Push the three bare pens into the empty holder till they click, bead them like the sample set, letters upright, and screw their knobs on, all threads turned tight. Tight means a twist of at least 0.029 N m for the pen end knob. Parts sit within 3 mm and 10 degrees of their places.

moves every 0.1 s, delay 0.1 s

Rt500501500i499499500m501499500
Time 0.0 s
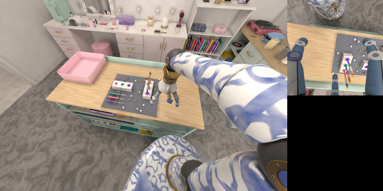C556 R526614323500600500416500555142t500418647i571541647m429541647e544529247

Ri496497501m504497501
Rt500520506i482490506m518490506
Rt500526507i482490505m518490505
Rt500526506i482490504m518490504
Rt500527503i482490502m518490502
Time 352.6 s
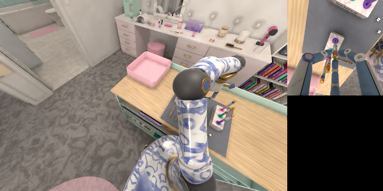C556 R598631340499600501441501419023t500480647i516509647m483510646e531553294

R500499500500443500500
R500500500500443500500
R501500500500443500500e512491490
R500500500501443500500
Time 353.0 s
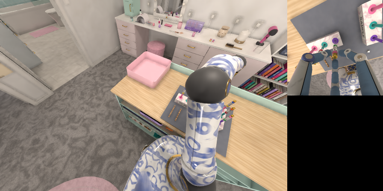C556 R598631339498600501519501402023t500480647i516509647m483510646e538547289

R500499501501443500500
R500499500500443500500
R500500500500443499500
R500500500500443500500
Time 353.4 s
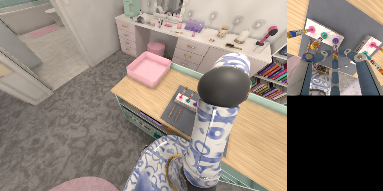C556 R598631340498600500585502448023t500480647i516509647m483510646e543544285

R500499499500444500500e510496493
R501500499500443500500
R500500500500443500500
R500500500500443500500
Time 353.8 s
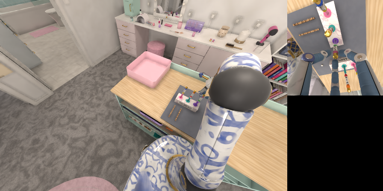C556 R598631339499600500598501517023t500480647i516509647m483510646e548541282

R500500500500444500500
R500500500500443500500
R500500500500443500500
R500499500500443500500e506497496
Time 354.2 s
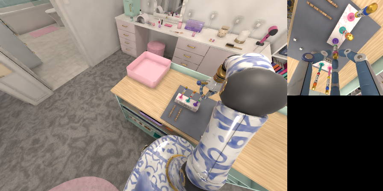C556 R598631340499600499545501589023t500480647i516509647m483510646e553540279

R500499500500443500500
R499500500500443500500
R500500499500443500500
R500500499500443500500
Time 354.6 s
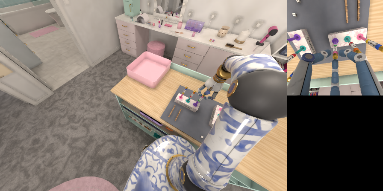C556 R598631339500600500464500593023t500480647i516509647m483510646e556539276

R500499500500443500500
R500499500500443500500
R500500500500443500500
R500500500500443500500e504499496
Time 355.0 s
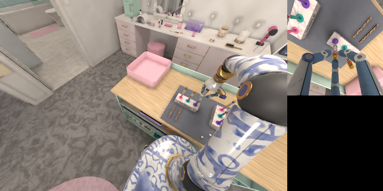C556 R598631339500600500411500546023t500480647i516509647m483510646e559538274

R500500500501443499500
R500500500501443500500
R501499500500447500500
R501500500500466500500
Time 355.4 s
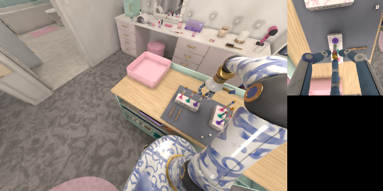C556 R598631339500600501410500457023t500480647i516509647m483510646e562538272

R499500500500487500500
hold
hold
Rt500504500i497499500m502499500
Rt500506500i495498500m504498500
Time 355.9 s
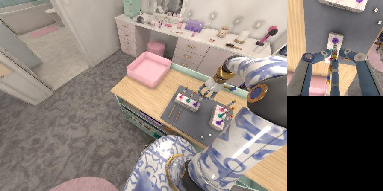C556 R598631340499600501421500439023t500480647i516509647m483510646e563538272

Ri495497500
Rt500506500i495497500m504498500
Rt500506500i495497500m504497500
Rt500501499i495497499m504497500
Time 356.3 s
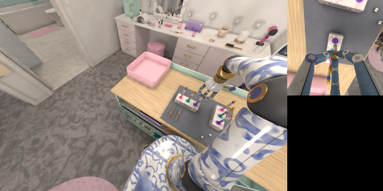C556 R598631340499600501421500439013t500486647i512507647m487508647e563538272

Rt500503499i498498499m501499500
Rt500505497i495497497m504498497
R500500500500504500500i496497497
R500500500500524500500m503498498
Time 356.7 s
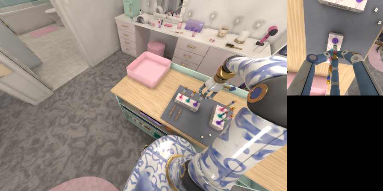C556 R598631339499600501420500440010t500487647i510506647m488507647e563538272

R500499500500545500500t500505498
R500499500500556500500
R500499500500558500500
R500500500500560500500e490501506
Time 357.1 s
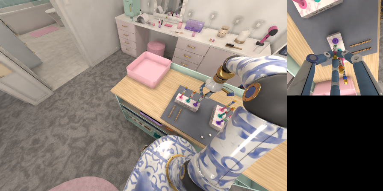C556 R598631339500600501400500500010t500487647i511506647m488507647e561538272

R500500500500560500500
R500499500500560500500
R500499499500559501500
R500500500500559501500
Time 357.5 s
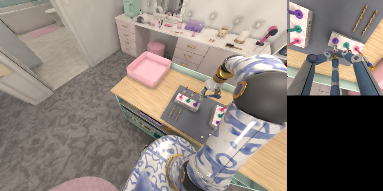C556 R598631339500600500435500576010t500487647i511506647m488507647e558538275

R500500500500560500500
R500499500500559500500e490503508
R500499499500559500500
R500500500500559501500
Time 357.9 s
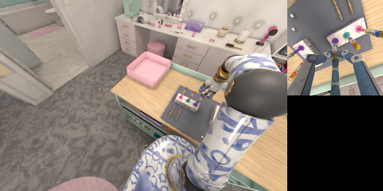C556 R598631340500600500504500600010t500488647i511506647m488508647e554539277

R500500499500559501500
R500499500500559500500i494498498m503496498
R500499500500559500500
R501500499500559500500t500503499i493501498e488505509
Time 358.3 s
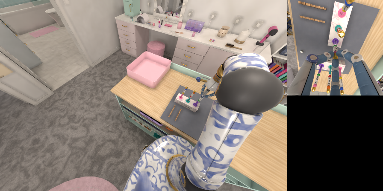C556 R598631340499600500585501553010t500488647i512505647m488508647e551540280

R501500499500559501500
R500500500500559500500
R501500499500559500500
R500500499500560500500
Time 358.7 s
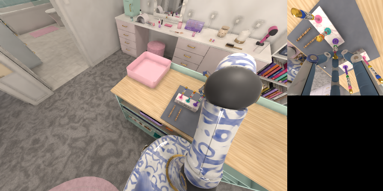C556 R598631340498600501595502470010t500488647i512505647m488508647e546542283

R500500499500555500500
R500499499500536500500
hold
hold
